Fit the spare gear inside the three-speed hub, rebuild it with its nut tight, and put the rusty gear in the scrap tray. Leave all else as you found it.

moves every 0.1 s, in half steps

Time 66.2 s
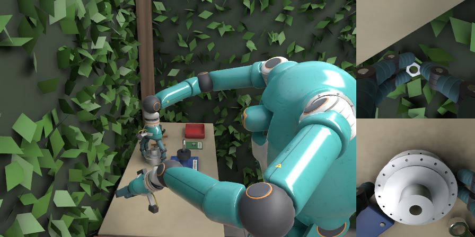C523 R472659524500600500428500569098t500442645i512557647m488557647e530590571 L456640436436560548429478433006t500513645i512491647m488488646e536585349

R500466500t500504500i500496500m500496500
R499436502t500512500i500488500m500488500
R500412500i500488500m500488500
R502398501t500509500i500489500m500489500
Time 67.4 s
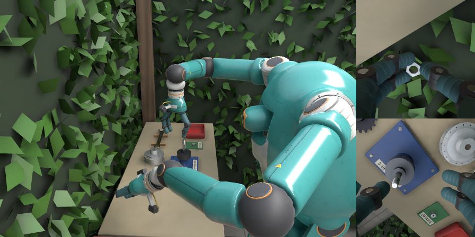C523 R499625512499600500423499564060t500461645i512538647m488538647e533575578 L456640436436560548429478433006t500513645i512491647m488488646e536585349

R541504483499498497500
R519502493
Rm500501500
hold
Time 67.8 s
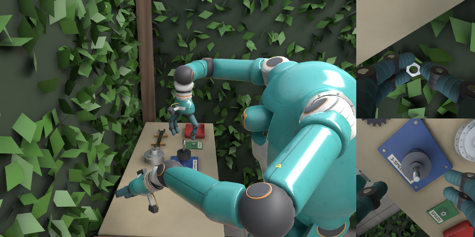C523 R504625509500600500423500563068t500457645i512542647m488542647e533576578 L456640436436560548429478433006t500513645i512491647m488488646e536585349

hold
R500512500
R498528499
R498546499
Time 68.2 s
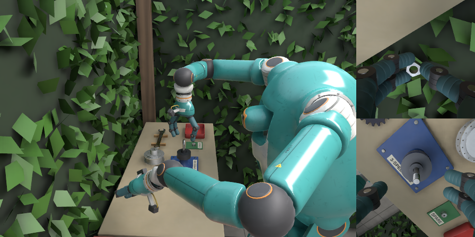C523 R504628509500600500423500563068t500457645i512542647m488542647e533577578 L456640436436560548429478433006t500513645i512491647m488488646e536585349

R498558499
R500566500
R500562500t500504500i500496500m500496500
R500546500t500512500i500488500m500488500
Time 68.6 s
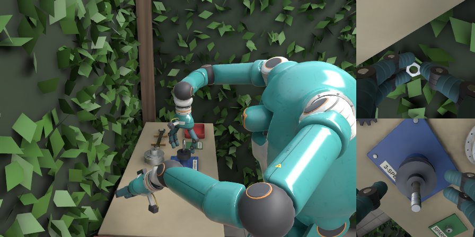C523 R504642509500600500422500563067t500457645i512542647m488541647e534584578 L456640436436560548429478433006t500513645i512491647m488488646e536585349

R500530500t500512500i500488500m500488500
R500514500t500504500i500497500m500498500
Rt500504499i500498499m500497499
Rt500510498i500494499m500492499
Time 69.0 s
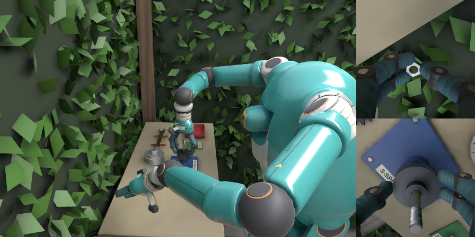C523 R504646509500600500422500563053t500465646i512534647m488535647e535586578 L456640436436560548429478433006t500513645i512491647m488488646e536585349

Rt500516496i500488498m500487498
Rm500487498
Rt500517496i500487498m500485497
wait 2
R500486500
R500470500
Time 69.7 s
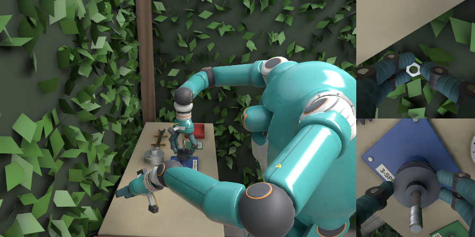C523 R504645509500600500422500563049t500467645i512532646m488533646e534586578 L456640436436560548429478433006t500513645i512491647m488488646e536585349

R500454500
R500444500
R500440500
R500442500
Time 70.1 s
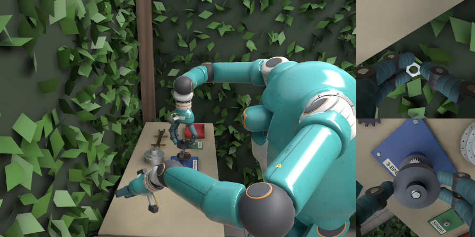C523 R504633509500600499423500563049t500467645i512532647m488533646e534580578 L456640436436560548429478433006t500513645i512491647m488488646e536585349

R493442496
R480446490
R457464479
R435486465
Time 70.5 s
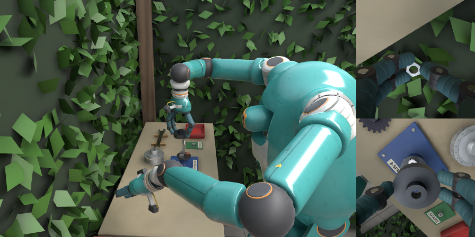C523 R501623508500600499423500563049t500467645i512532647m488533646e530575575 L456640436436560548429478433006t500513645i512491647m488488646e536585349

R422498460
R420502458
R422508460
R427518463
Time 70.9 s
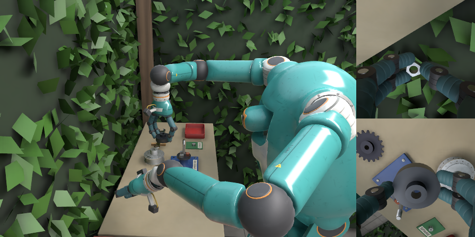C523 R482623498501600500423501563049t500467645i512532647m488533646e522575561 L456640436436560548429478433006t500513645i512491647m488488646e536585349

R445544471
R463568480
R482584491
R495586497
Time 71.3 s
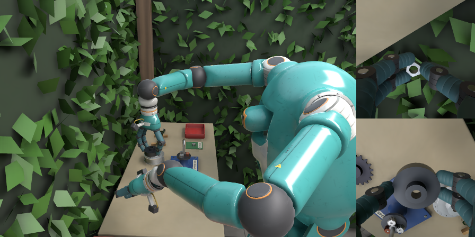C523 R473636494500600500422500563049t500467645i512532647m488533646e520581552 L456640436436560548429478433006t500513645i512491647m488488646e536585349

R500588500
R500586500
R500572500
R503552499
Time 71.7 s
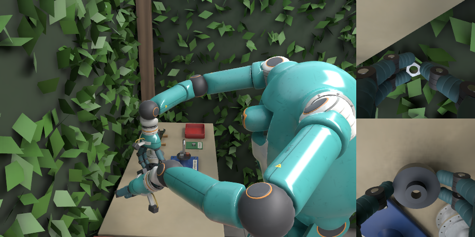C523 R473655494500600500422500563049t500467645i512532647m488533646e521590551 L456640436436560548429478433006t500513645i512491647m488488646e536585349

R501532498
R500520500t500513497i500491498m500489498
Rt500504499i500497499m500496499
Rt500499500i500501500m500501500
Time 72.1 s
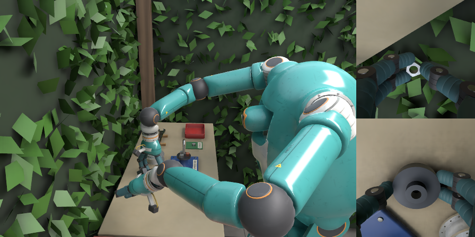C523 R473660494500600500422500563050t500466645i512532647m488533646e521592550 L456640436436560548429478433006t500513645i512491647m488488646e536585349

Rt500498500i500502500m500502500
Rt500497500i500503500m500503500
Rt500496500i500504500m500504500
Rt500492500i500509500m500508500
Rt500494500i500507500m500506500
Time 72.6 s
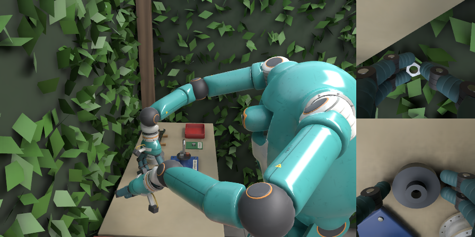C523 R473660494500600500422500563063t500459645i512539647m488540647e521592550 L456640436436560548429478433006t500513645i512491647m488488646e536585349

hold
Rm500501500
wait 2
R500486500t500509500i500491500m500492500
R500466500t500512500i500488500m500488500
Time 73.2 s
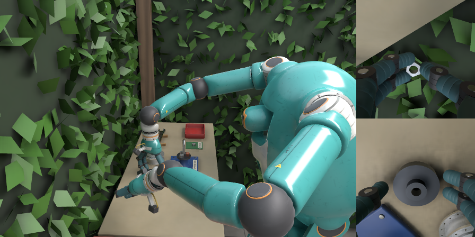C523 R473658494500600500422500563065t500458645i512540647m488541647e521591550 L456640436436560548429478433006t500513645i512491647m488488646e536585349

R500438500t500512500i500488500m500488500
R499416502t500512500i500488500m500488500
R499400502t500511500i500488500m500488500
R503400502500502500500t500511500i500488500m500488500
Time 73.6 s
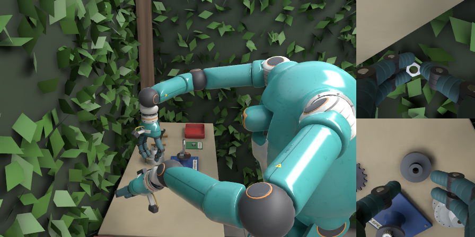C523 R473638494499600500423500563032t500475645i512524647m488524647e520583553 L456640436436560548429478433006t500513645i512491647m488488646e536585349

R515412507500518500500t500501500i500498500m500498500
R525432513501538498500t500507498i500495498m500495498e504478521
R525458513501566498500t500502500i500499500m500499500
R523480512501590498500t500507499i500494499m500494499
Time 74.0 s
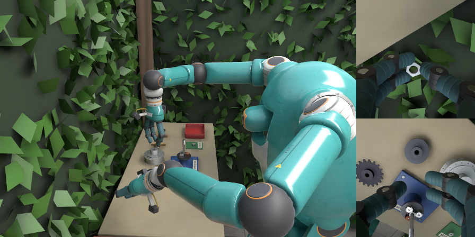C523 R478626496500600500451500587022t500481645i512519646m488520646e520577557 L457640436436560548429478433006t500513645i512491647m488488646e536585349

R524490510500600500500t500510497i500491498m500491498
R525494513500602500500t500499500i500500501m500501500
R528498515501604498500t500504499i500497499m500497499
R531500514499604497500t500495502i500503501m500503501
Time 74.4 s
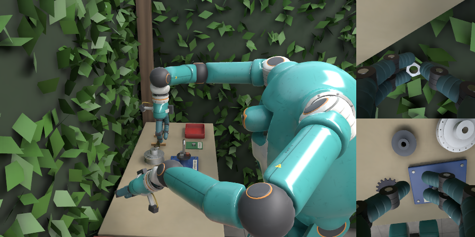C523 R484624499499600500527500596013t500485644i512515646m488516645e522577561 L456640436436560548429478433006t500513645i512491647m488488646e536585349

R531500514500602500500t500502500i500498499m500498500
R533500515500602500500t500506498i500494499m500494499e514486527
R533500515501602498500t500510497i500492498m500492498e514484527
R533500515501604498500t500496502i500503502m500502502e512496523
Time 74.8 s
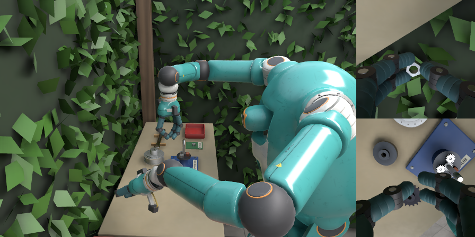C523 R490624502499600500581501558005t500490642i512511645m488512645e525576567 L456639436436560548429478433006t500513645i512491647m488488646e536585349

R533504515501604498500t500493503i500506502m500505502
R532500517500602500500
R530496516500602500500
R533500515499604497500
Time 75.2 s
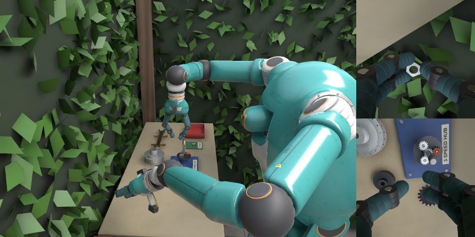C523 R497624505499600501599501485016t500483645i512516647m488516647e528577572 L456640436436560548429478433006t500513645i512491647m488488646e536585349

R533502515499602497500
R531500514500602500500
R529500513500604500500
R525506513501596498500
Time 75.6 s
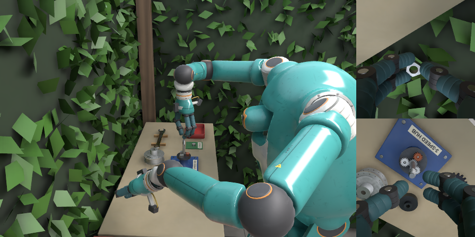C523 R505624509500600500552500415017t500483645i512516647m488516647e532578577 L456640436436560548429478433006t500513645i512491647m488488646e536585349

R520520510501568498500
R516534508500540500500
R510546503500518500500
R502552501
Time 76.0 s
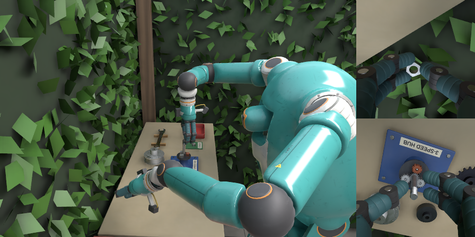C523 R508631510500600500528500404017t500483645i512516647m488516647e534582579 L456640436436560548429478433006t500513645i512491647m488488646e536585349

R498546499
R500536500
R500520500 Li500505498
hold
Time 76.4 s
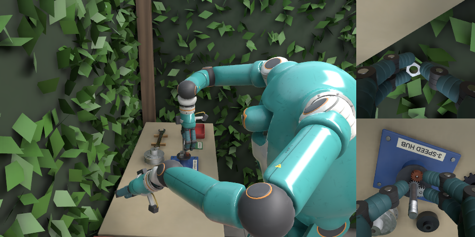C523 R508639510500600500528500404017t500483645i512516647m488516647e535586579 L456640436436560548429478433006t500513645i512491647m488488646e536585349

hold
hold
R502510501500494500500
R502520501500488500500
R502526501
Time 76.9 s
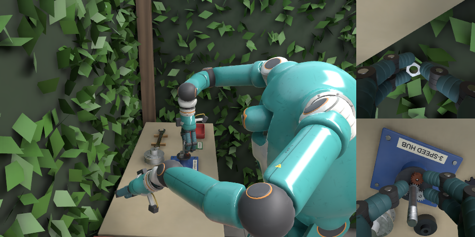C523 R508641510500600501532500405017t500483645i512516647m488516647e536587579 L456640436436560548429478433007t500513645i512491647m488488646e536585349

R502526501500496500500t500504500i500496500m500496500
R500522500t500505500i500495500m500495500
R498512499i500495500m500495500
R500506500t500505500i500495500m500495500
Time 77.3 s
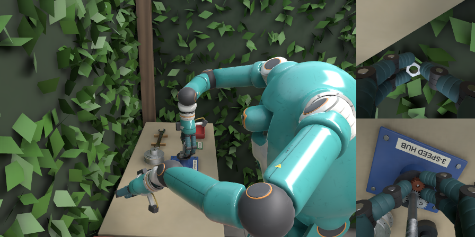C523 R508646510500600501534500406009t500487646i512512647m488513647e536589579 L456640436436560548429478433007t500513645i512491647m488488646e536585349

Rt500499500i500495500m500499500
Rt500503499i500498499m500498499
Rt500506497i500496498m500495498
Ri500498498
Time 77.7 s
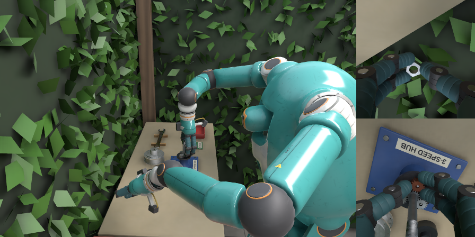C523 R508646510500600501534500406007t500487645i512511647m488512647e536589579 L456640436436560548429478433007t500513645i512491647m488488646e536585349

Rt500505498m500497499
hold
Rm500496498
R500500500i500497499
R500492500
R500486500t500505498
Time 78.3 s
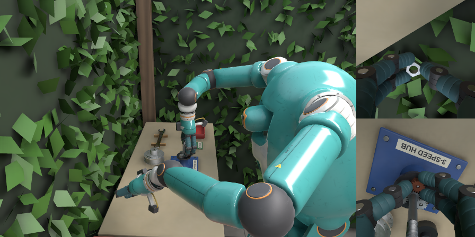C523 R508646510500600501534500406007t500488645i512511646m488512646e536589579 L456640436436560548429478433007t500513645i512491647m488488646e536585349

R500480500
R500476500
R501468498
R504462500
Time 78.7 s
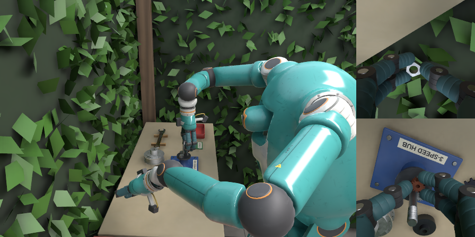C523 R508641510500600500534500406007t500488645i512511646m488512646e535586579 L456640436436560548429478433007t500513645i512491647m488488646e536585349

R508450502t500506498
R511442502i500496499m500495499
R506438509
R504440521
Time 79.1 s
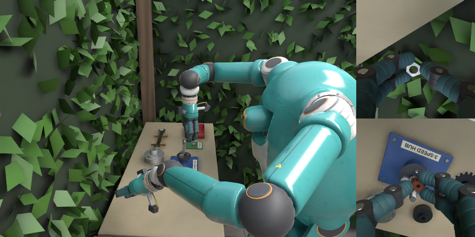C523 R510628511500600500534500406007t500488645i512511646m488512647e535580580 L456640436436560548429478433007t500513645i512491647m488488646e536585349

R507464551m500495498
R511492579
R512506596
R513508599e583470567
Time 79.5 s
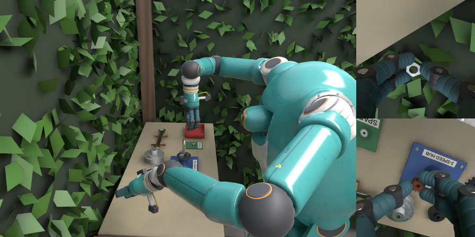C523 R512624526500600500534500406006t500488645i512511646m488512646e546575592 L456640436436560548429478433007t500513645i512491647m488488646e536585349

R513508602
R513508602
R513510599
R512508601
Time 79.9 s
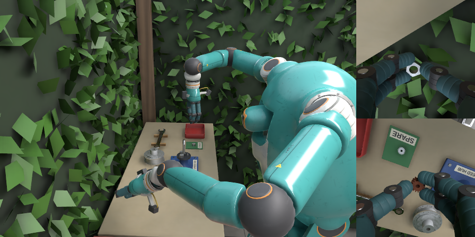C523 R515625549500600500534500406006t500488645i512511646m488512646e566567603 L456640436436560548429478433007t500513645i512491647m488488646e536585349

R512508601
R512508601
R513514599
R512522596
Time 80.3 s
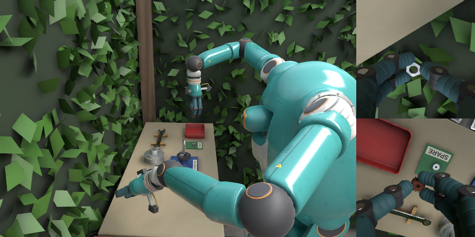C523 R518627569500600500534500406006t500488645i512511646m488512646e583557607 L456640436436560548429478433007t500513645i512491647m488488646e536585349

R510542588
R508560575
R506574553
R504578533
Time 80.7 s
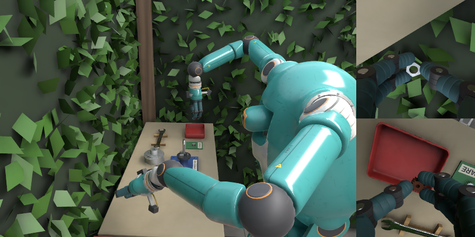C523 R520640588501600500534500406006t500488645i512511646m488512646e588556607 L456640436436560548429478433007t500513645i512491647m488488646e536585349

R501562514
R500538504
R500518500
hold
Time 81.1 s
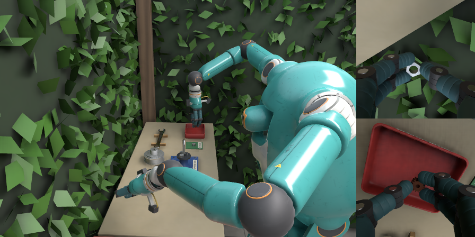C523 R521650590500600501534501406006t500488645i512511646m488512646e586561608 L456640436436560548429478433007t500513645i512491647m488488646e536585349

hold
R501510498
R501522498
R500534500
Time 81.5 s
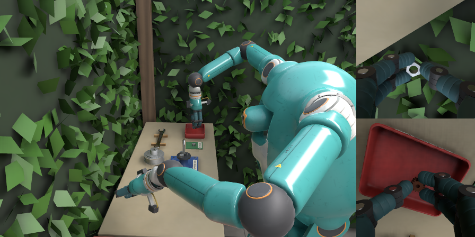C523 R521652590501600501534501406006t500488645i512511646m488512646e586562608 L456640436436560548429478433007t500513645i512491647m488488646e536585349

R499538502
R500530500
R499518497t500505498i500497499m500496499
R500508500t500502500i500499500m500499500
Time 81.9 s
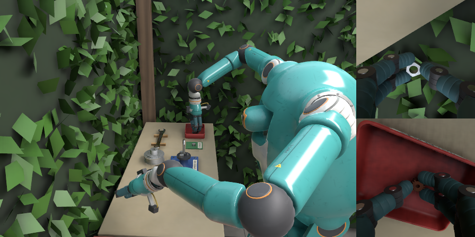C523 R521658590500600501534501406006t500488645i512511646m488512646e584566608 L456640436436560548429478433007t500513645i512491647m488488646e536585349

Rt500499500i500501500m500501500
Rt500498500i500502500m500502500
Rt500497500i500503500m500503500
Rt500496500i500505500m500504500
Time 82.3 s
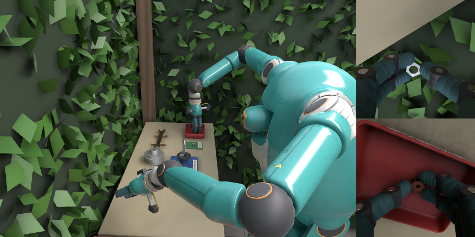C523 R521659590500600501534501406011t500486645i512513647m488514647e584566608 L456640436436560548429478433007t500513645i512491647m488488646e536585349

Rt500495500i500505500m500505500
Rm500503500
hold
hold
hold
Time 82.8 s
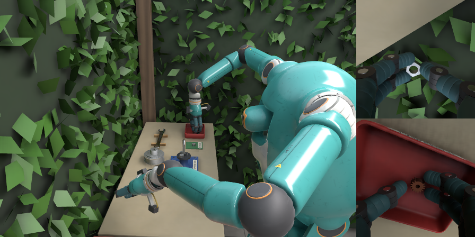C523 R521659590500600501534501406020t500481646i512518647m488518647e584566608 L456640436436560548429478433007t500513645i512491647m488488646e536585349

hold
R500488500
R499474497
R500454493
R498444480498500499500t500499500i500501500m500501500
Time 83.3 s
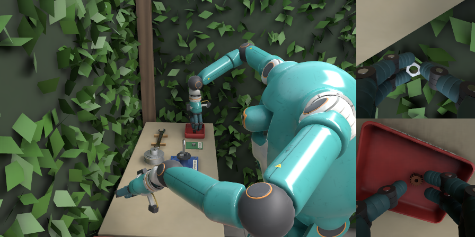C523 R521655590500600501534501406020t500481646i512518647m488518647e585563608 L456640436436560548429478433007t500513645i512491647m488488646e536585349

R495460450
R494488421e472516497
R491504410e461532495
R492508406e456544492
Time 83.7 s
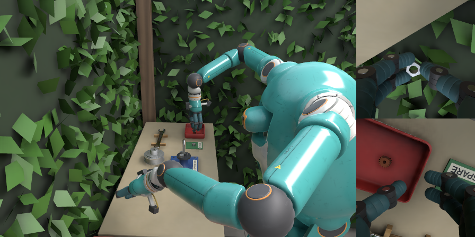C523 R519649577501600500534500406022t500480646i512518647m488519647e581565608 L457640436436560548429478433007t500513645i512491647m488488646e536586349

R490506412e455546489
R495514420e452546487
R494506440500500500500
R496502465
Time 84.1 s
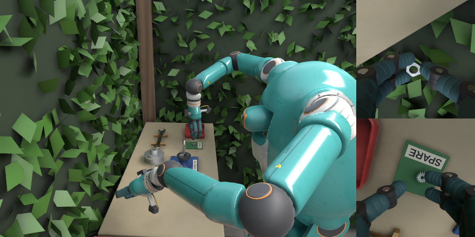C523 R517650557501600500534500406022t500480646i512519647m488519647e571574605 L456640436436560548429478433007t500513645i512491647m488488646e536585349

R499500486
R500500496
hold
hold
R501510503t500501500i500499500m500499500
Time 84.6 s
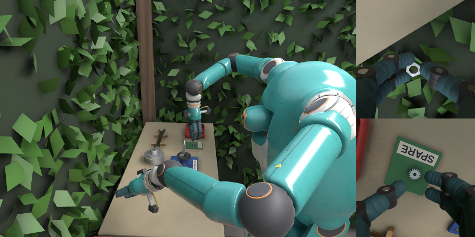C523 R517650555501600500534500406022t500480646i512519647m488519647e570575605 L456640436436560548429478433007t500513645i512491647m488488646e536585349

R501522505t500504499i500497499m500496499
R501532505t500502500i500498500m500498500
R501536503t500503499i500497499m500497499
R500530500500502500500t500502500i500497500m500497500
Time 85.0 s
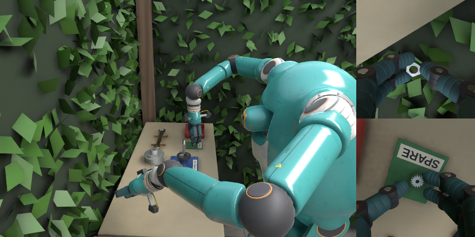C523 R517657556501600500534500406017t500483645i512516646m488516647e570578604 L456640436436560548429478433007t500513645i512491647m488488646e536585349

R500518500t500504500i500496500m500495500
R500508500i500496500
Rt500504500i500496500m500495500
Rt500502500i500496500m500495500
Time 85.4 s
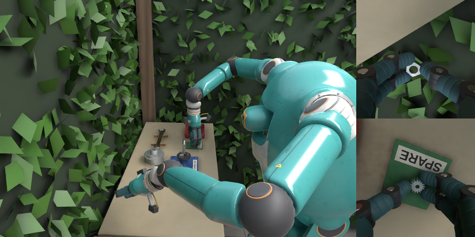C523 R517659556501600500533500406010t500486645i512512646m488512647e570580604 L456640436436560548429478433007t500513645i512491647m488488646e536585349

Rt500499500i500496500m500500499
Rt500501500i500499500m500499500
Rt500505498i500498499m500497498
Rt500508497i500497498m500494498
